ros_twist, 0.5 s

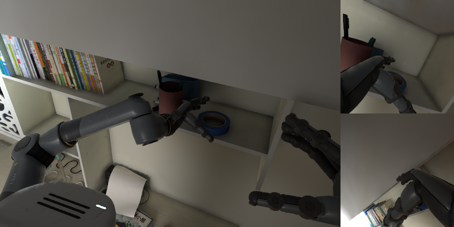R 269 -199 277, 19 98 2, 89 -18 41, 96, tips 17 -13 122, 29 106 124, 6 107 125, -18 107 121. L 618 -29 64, 45 -79 -42, -89 -38 -24, 96, tips 25 31 113, 31 -127 112, 6 -137 115, -20 -131 109. Camera -1 -154 496, 77 32 -56, 41 -91 5

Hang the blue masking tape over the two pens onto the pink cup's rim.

right_twist: {linear: {x: 0.000, y: 0.000, z: 0.000}, angular: {x: 0.00, y: 0.00, z: 0.00}}
right_gripper: {position: 0.096}
right_thumb: {thumb_x: 0.000, thumb_y: 0.000, thumb_z: 0.000}
right_index: {index_x: 0.000, index_y: 0.000, index_z: 0.000}
right_middle: {middle_x: 0.000, middle_y: 0.000, middle_z: 0.000}
right_ring: {ring_x: 0.000, ring_y: 0.000, ring_z: 0.000}
left_twist: {linear: {x: 0.095, y: -0.023, z: -0.053}, angular: {x: 0.00, y: 0.00, z: 0.00}}
left_gripper: {position: 0.096}
left_thumb: {thumb_x: 0.000, thumb_y: 0.000, thumb_z: 0.000}
left_index: {index_x: 0.000, index_y: 0.000, index_z: 0.000}
left_middle: {middle_x: 0.000, middle_y: 0.000, middle_z: 0.000}
left_ring: {ring_x: 0.000, ring_y: 0.000, ring_z: 0.000}
